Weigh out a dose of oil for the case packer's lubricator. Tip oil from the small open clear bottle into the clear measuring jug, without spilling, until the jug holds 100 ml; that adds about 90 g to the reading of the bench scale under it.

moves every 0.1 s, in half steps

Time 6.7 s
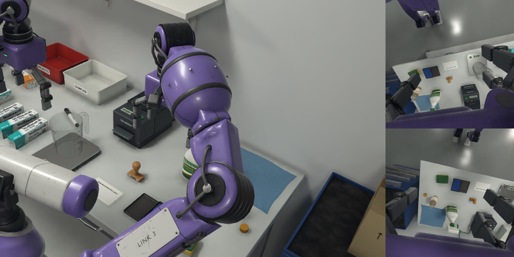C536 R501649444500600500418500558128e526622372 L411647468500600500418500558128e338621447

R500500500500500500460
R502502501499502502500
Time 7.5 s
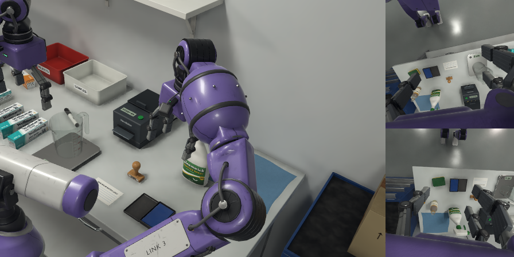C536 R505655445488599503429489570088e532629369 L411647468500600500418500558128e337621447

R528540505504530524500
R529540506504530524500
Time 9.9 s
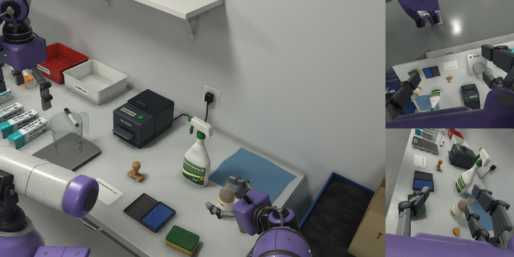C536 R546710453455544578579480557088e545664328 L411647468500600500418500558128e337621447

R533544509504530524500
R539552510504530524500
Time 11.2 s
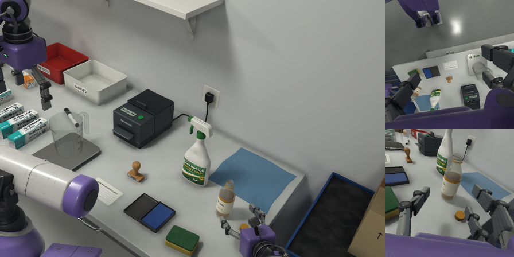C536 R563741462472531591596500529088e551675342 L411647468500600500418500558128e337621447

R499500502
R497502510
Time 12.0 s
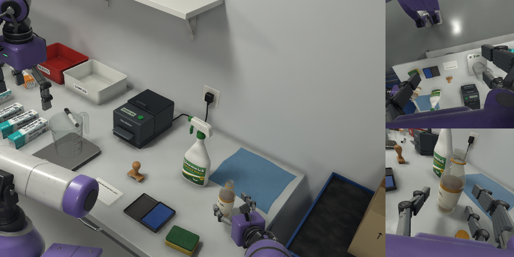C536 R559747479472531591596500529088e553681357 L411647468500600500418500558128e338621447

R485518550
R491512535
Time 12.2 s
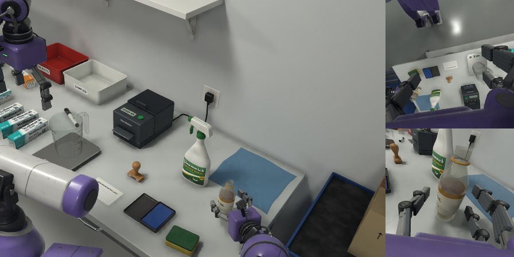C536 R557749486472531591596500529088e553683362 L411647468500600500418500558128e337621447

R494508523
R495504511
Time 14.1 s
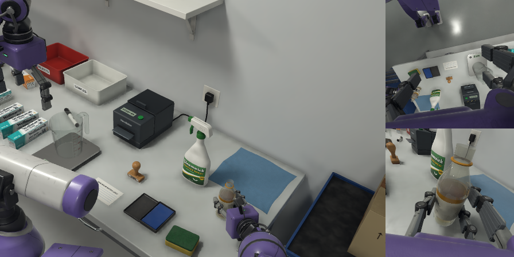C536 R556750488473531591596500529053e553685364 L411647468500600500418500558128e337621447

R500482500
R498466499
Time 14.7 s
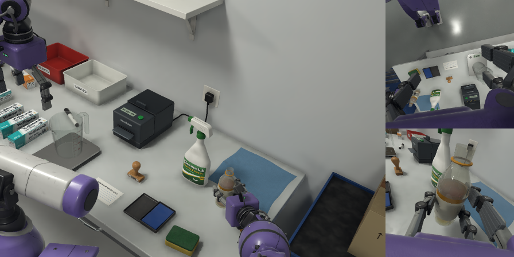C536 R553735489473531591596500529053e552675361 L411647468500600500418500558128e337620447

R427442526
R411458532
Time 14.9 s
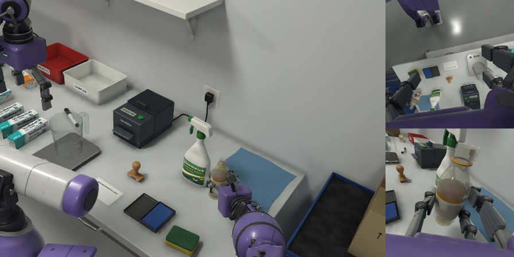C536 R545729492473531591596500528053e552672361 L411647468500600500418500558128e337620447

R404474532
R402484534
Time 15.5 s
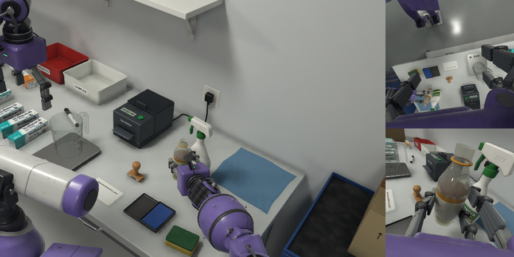C536 R512723504474531591596500528053e552684369 L411647468500600500418500558128e337620447

R408484544e490558561
R408484548501500496500e482546574
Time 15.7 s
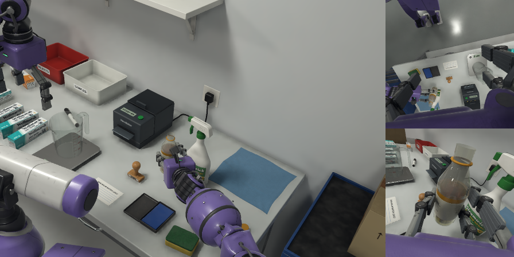C536 R502721509474531592596500527053e551690376 L411647468500600500418500558128e337621447

R410486550502502492500e477538579
R411482555506502487500e468528587
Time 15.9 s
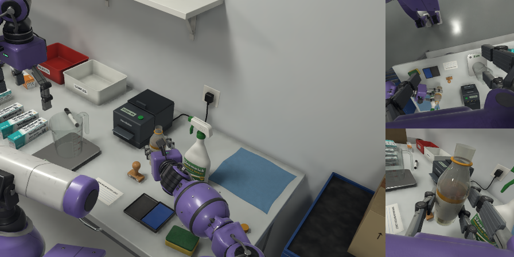C536 R492719515476531592596497527053e549694385 L411647468500600500418500558128e338621447

R413484555507500481500e462522589
R414484560509500475500
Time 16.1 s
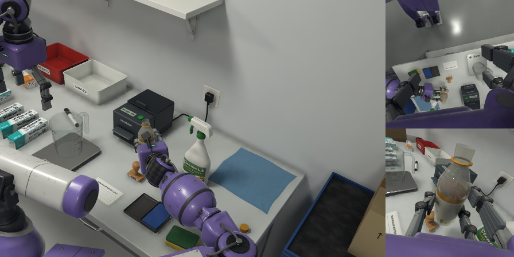C536 R482718522478531593596489527053e544697396 L411647468500600500418500558128e338621447

R417486563510502472500
R423488562509502467500
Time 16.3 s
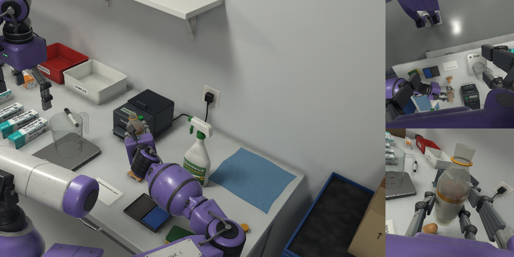C536 R475717527481530593595481526053e538698406 L411647468500600500418500558128e338621447

R428486559509500465500
R431486558510500463500
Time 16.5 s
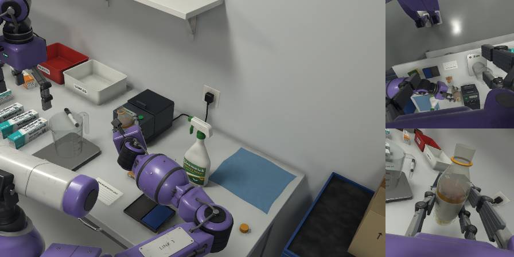C536 R465715536486529595590465524053e532696416 L411647468500600500418500558128e338621447

R431488558510500463500
R431490558510500463500
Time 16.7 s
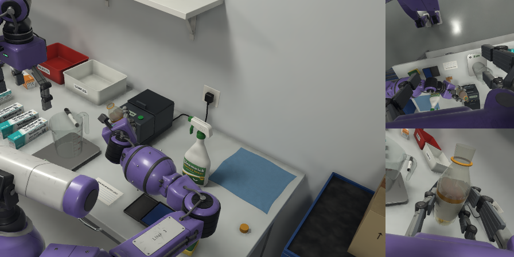C536 R457713543490527596585452523053e524694424 L411647468500600500418500558128e338621447

R431494556511500466500
R433500548511500468500
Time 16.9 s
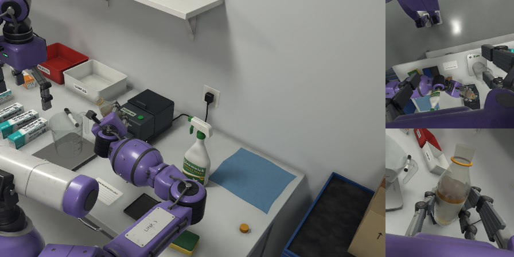C536 R450713549493525597578440521053e515692432 L411647468500600500418500558128e338621447

R440506540508500471500
R452510531507500475500
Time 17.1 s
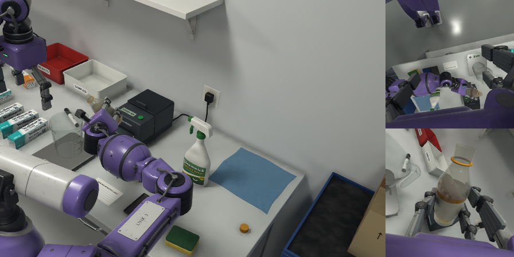C536 R442713554496522597570431518053e507691437 L411647468500600500418500558128e338621447

R463512521505500481500
R477512510504500486500
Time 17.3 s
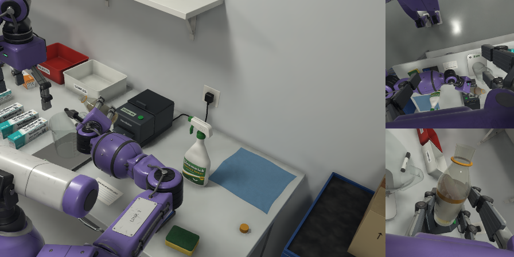C536 R438715556498521598565426517053e502691440 L411647468500600500418500558128e338621447

R486508505502500492500
hold
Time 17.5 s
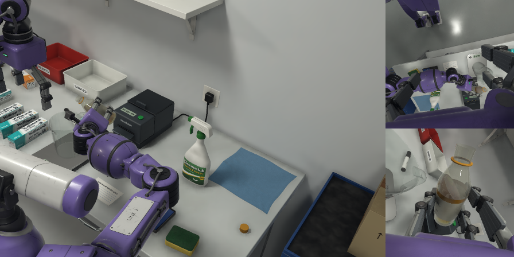C536 R436716557499520598563424516053e500692441 L411647468500600500418500558128e338621447

hold
hold
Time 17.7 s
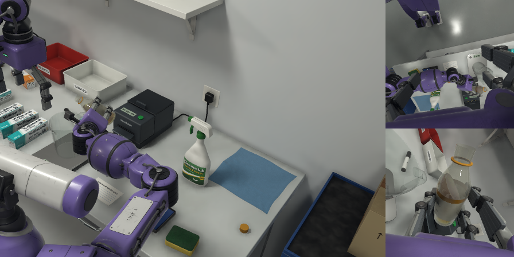C536 R436716557499520598563424516053e499692441 L411647468500600500418500558128e338621447

R500500500
R500502500501500498500
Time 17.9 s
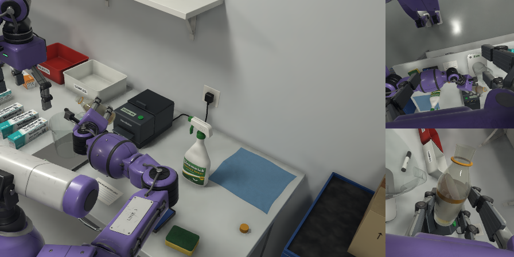C536 R436716557498520598563424516053e499692441 L411647468500600500418500558128e338621447

R500508500503500490500
R498514499505500483500
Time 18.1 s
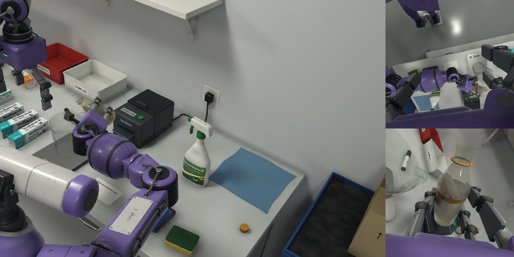C536 R436717557499519598560422516053e499692441 L411647468500600500418500558128e338621447

R498518499507500475500
R498518499508502471500
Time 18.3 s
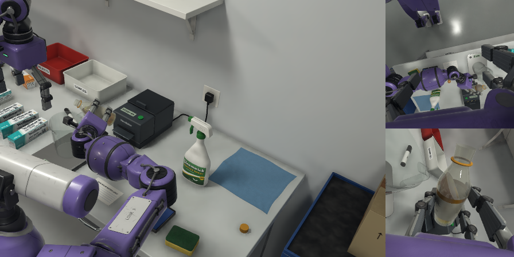C536 R436719557501517599552416514053e498692442 L411647468500600500418500558128e338621447

R502508501509502467500
R504494501509500465500
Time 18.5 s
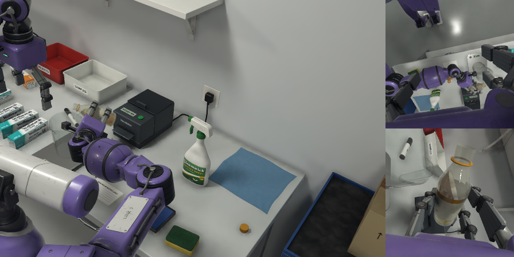C536 R436720557503513599541410511053e496692442 L411647468500600500418500558128e338621447

R504488499509500467500
R502490499508500469500
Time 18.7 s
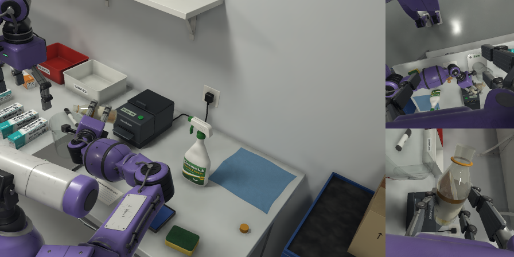C536 R437719557505509599529405507053e495690443 L411647468500600500418500558128e338621447

R502492501507500475500
R501494502505500481500
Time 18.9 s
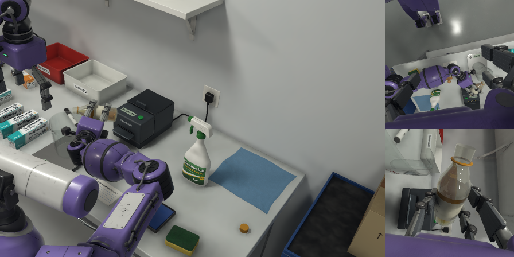C536 R437718557505507600521402505053e494688443 L411647468500600500418500558128e338621447

R500494500504500486500
R501496498503500490500
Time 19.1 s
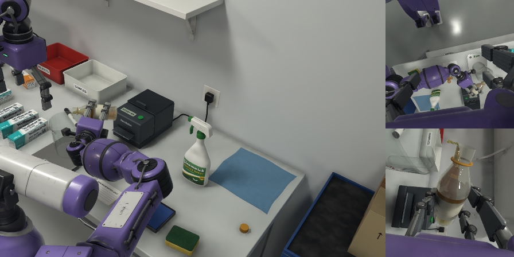C536 R437718557506504600514401503053e494687443 L411647468500600500418500558128e338621447

R501496498502500492500
R500496500502500492500
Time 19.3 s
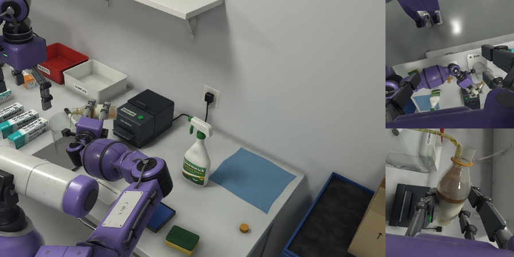C536 R437717557506503600510401503053e493687443 L411647468500600500418500558128e338621447

R500498500502500492500
R500498500502500494500
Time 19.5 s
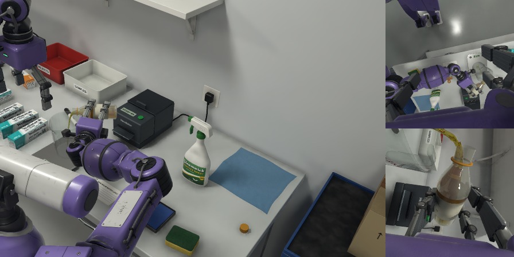C536 R437717557506502600507400502053e493686443 L411647468500600500418500558128e338621447

R500496500502500494500
R500496500502500494500
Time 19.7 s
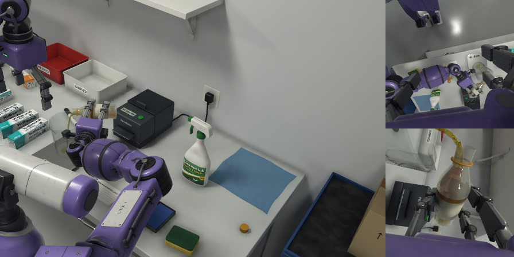C536 R437717557506502600505400501053e493686444 L411647468500600500418500558128e338621447

R498498499501500496500
R500498500501500496500
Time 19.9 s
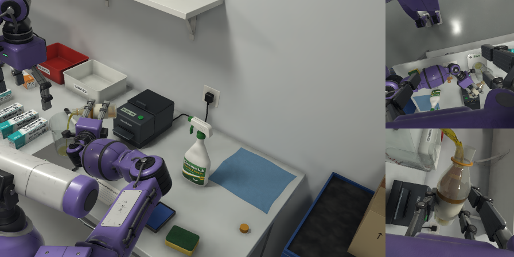C536 R437717557506501600503400501053e493686444 L411647468500600500418500558128e338621447

R500498500501500496500
R500498500501500496500
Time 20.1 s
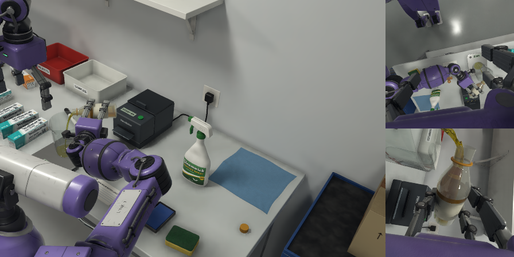C536 R437716557506501600502400501053e492686444 L411647468500600500418500558128e338621447

R500498500501500496500
R500498500501500496500
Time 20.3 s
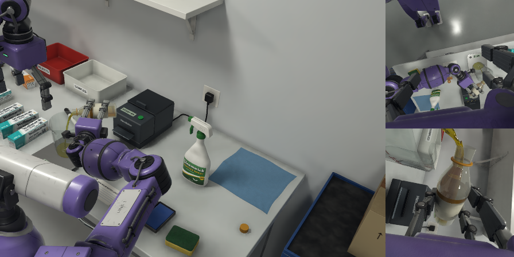C536 R437716557506500600500400500053e492685444 L411647468500600500418500558128e338621447

R500498500501500496500
hold
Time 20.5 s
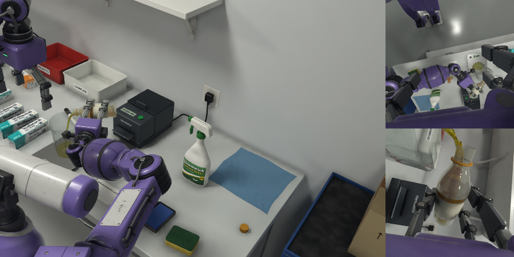C536 R437716557506500600499400500053e492685444 L411647468500600500418500558128e338621447

hold
hold
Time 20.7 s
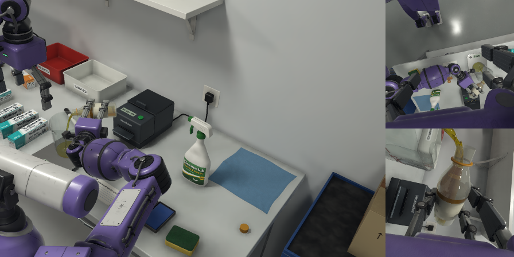C536 R437716557506500600499400500053e492685444 L411647468500600500418500558128e338621447

hold
hold
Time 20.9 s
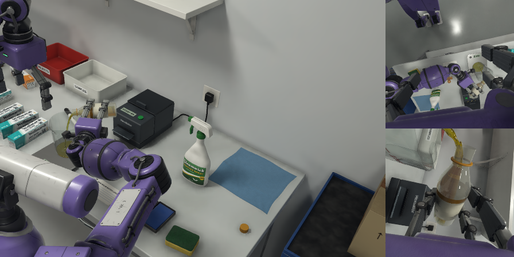C536 R437716557506500600499400500053e492685444 L411647468500600500418500558128e338621447

hold
hold
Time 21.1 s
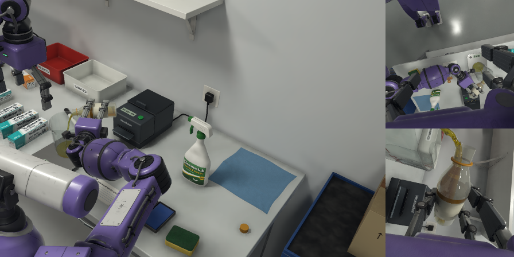C536 R437716557506500600499400500053e492685444 L411647468500600500418500558128e338621447

hold
hold
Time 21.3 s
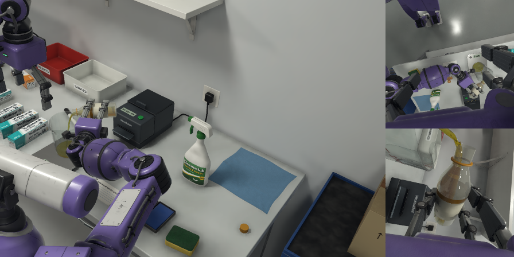C536 R437716557506500600499400500053e492685444 L411647468500600500418500558128e338621447

hold
hold
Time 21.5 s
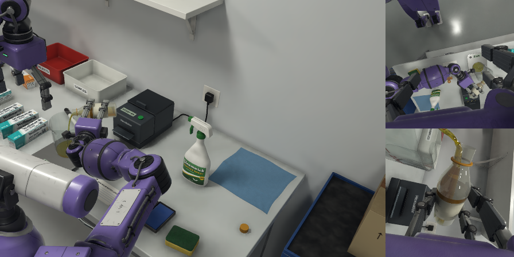C536 R437716557506500600499400500053e492685444 L411647468500600500418500558128e338621447

hold
hold
